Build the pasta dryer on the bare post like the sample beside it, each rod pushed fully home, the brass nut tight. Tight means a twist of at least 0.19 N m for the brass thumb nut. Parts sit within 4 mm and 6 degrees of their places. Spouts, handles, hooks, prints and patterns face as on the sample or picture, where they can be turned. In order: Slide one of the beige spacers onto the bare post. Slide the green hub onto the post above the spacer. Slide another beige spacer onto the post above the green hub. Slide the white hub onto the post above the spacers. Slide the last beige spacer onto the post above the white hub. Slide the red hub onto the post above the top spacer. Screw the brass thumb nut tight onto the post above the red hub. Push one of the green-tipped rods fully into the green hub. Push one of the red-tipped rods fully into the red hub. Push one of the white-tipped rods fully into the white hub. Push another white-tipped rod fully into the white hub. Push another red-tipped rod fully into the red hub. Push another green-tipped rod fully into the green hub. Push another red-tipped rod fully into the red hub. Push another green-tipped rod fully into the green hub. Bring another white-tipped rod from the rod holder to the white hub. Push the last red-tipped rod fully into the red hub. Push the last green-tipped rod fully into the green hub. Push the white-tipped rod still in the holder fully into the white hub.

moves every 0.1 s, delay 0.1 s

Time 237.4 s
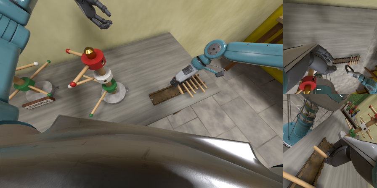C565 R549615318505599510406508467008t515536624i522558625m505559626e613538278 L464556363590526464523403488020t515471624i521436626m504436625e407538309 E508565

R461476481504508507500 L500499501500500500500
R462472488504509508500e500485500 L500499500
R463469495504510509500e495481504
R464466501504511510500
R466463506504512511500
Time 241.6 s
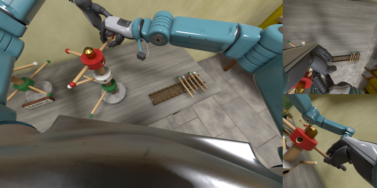C565 R464565337439576522428436526008t517536625i522559625m505559626e578542298 L471559352590526464523403487020t515471624i521436626m505435625e400543304 E508565

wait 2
Rt500505498i499497499m500498499
Rt501500500i500499500m500499500 L498501496m498501500
Rt500499500i500501500m500501500
R500500501t499499500i500502500m500502500
Rt499498500i500503500m500503500
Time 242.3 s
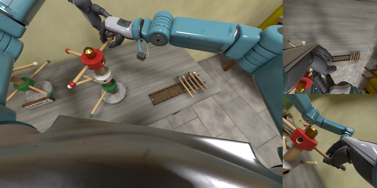C565 R464565338439576522428436526010t518534625i522560626m505559626e578542298 L471559352590526464522403487020t515471624i521436626m505435625e399543304 E508565

Rt499498500i500503500m500503500 L499500497m498501500
Rt499493500i500507500m500507500
Ri500505500m500505500
Rt499495500
hold
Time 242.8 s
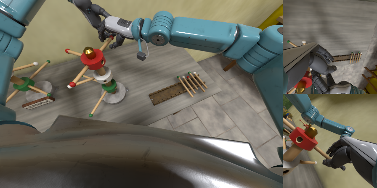C565 R464565338439577522428436526024t516528625i522566626m505566626e578542298 L471559351590526464523403487020t515471624i521436626m504436625e399543304 E508565

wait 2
L499500497
R499500498 L498500496
R501497496 L497500493
R505491494 L495500489m500499500
R508488493 L494500486
R508488493 L494500486m500499499
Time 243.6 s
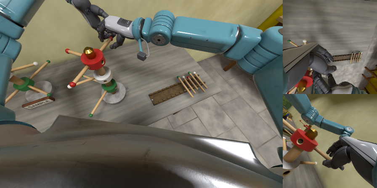C565 R465564336439577522428436526025t516527625i522567626m505567626e580543297 L470559349590526464523403487020t515471624i521436626m504436625e397543302 E508565

R506491494 L495500489
hold
hold
Lm497501500
L497501493
